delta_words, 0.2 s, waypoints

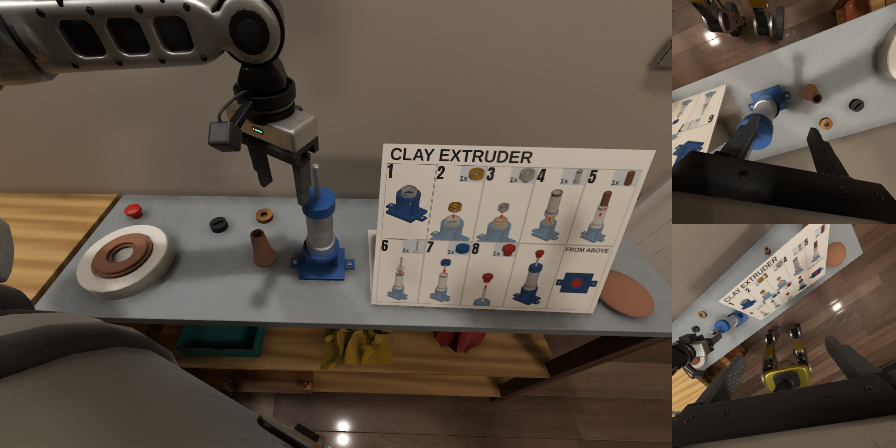R 222 -33 211, 0 100 0, 91 0 -41, 110. L -81 277 321, 0 100 0, -83 0 55, 67. Base. Head 24 49. Camera 505, 0 75 66, 100 0 0

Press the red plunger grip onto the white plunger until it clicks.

R left 1 L left 107 down 14 near 3 ccw 19 close 12 B500500500 E499497
